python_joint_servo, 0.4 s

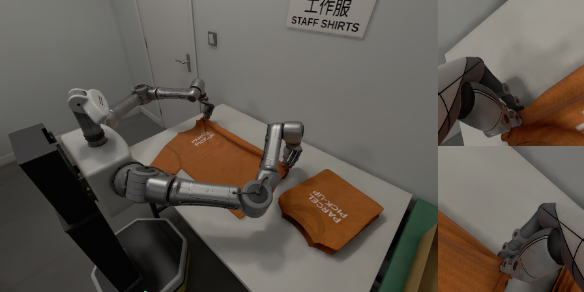R joints 60 66 -42 85 74 -86 28, 706 -448 59, -29 0 -96, 96 1 -29, 0, tips 17 40 135, 27 54 136, 8 55 137, -11 51 132. L joints 79 47 -64 94 73 -87 62, 714 150 57, -31 1 -95, -95 0 31, 0, tips 17 -41 135, 27 -54 136, 3 -51 135, -11 -50 131. Torso joints 535. Base. Camera -52 -774 792, 53 57 -63, 72 -70 -2
right.servo_j([1.042, 1.156, -0.729, 1.491, 1.291, -1.496, 0.480])
right.gripper.move(0.000)
right.move_thumb(0.017, 0.040, 0.135)
right.move_index(0.027, 0.054, 0.136)
right.move_middle(0.008, 0.055, 0.137)
right.move_ring(-0.011, 0.051, 0.132)
left.servo_j([1.374, 0.829, -1.120, 1.645, 1.266, -1.510, 1.077])
left.gripper.move(0.000)
left.move_thumb(0.017, -0.041, 0.135)
left.move_index(0.027, -0.054, 0.136)
left.move_middle(0.003, -0.051, 0.135)
left.move_ring(-0.011, -0.050, 0.131)
torso.move(0.535)
base.move(0.000, 0.000, 0.000)

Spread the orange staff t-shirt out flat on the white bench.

right.servo_j([1.096, 1.076, -0.770, 1.342, 1.279, -1.515, 0.414])
right.move_thumb(0.023, 0.082, 0.113)
right.move_index(0.019, 0.030, 0.123)
right.move_middle(0.005, 0.040, 0.128)
right.move_ring(-0.011, 0.052, 0.132)
left.servo_j([1.380, 0.773, -1.128, 1.511, 1.289, -1.497, 0.999])
left.move_thumb(0.023, -0.083, 0.112)
left.move_index(0.018, -0.030, 0.123)
left.move_middle(0.006, -0.041, 0.128)
left.move_ring(-0.011, -0.052, 0.132)
